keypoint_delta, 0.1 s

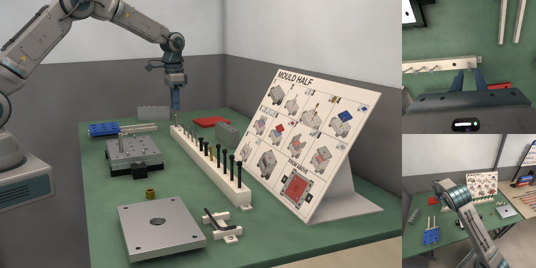R -101 298 1357, 0 100 0, -32 0 95, 26. Base. Camera 1263, -1 29 96, 100 3 0

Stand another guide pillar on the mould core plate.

R500503500 B500500500
